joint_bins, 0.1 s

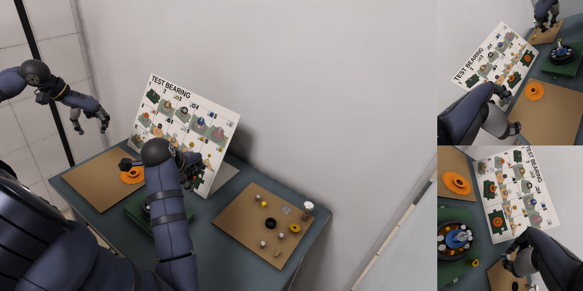R joints 20 28 -29 126 12 -92 7, 492 -183 979, 15 -31 -94, 90 43 0, 3, tips 15 33 125, 16 58 126, 7 44 69, -10 41 62, -21 40 56. L joints 32 51 -32 120 59 -74 7, 484 195 1014, 0 0 -100, -77 63 0, 47, tips 15 -16 125, 24 -78 126, 7 -78 125, -10 -40 66, -21 -39 59. Torso joints 780. Base. Camera 20 -510 1568, 70 37 -62, 51 -86 6

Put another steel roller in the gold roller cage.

132 117 116 135 117 113 134 0 128 128 128 128 128 128 128 128 128 127 128 127 128 128 128 128 128 128 128 128 128 128 125 128 128 128 128 128 128 128 128 128 128 128 128 128 128 128 128 128 128 128
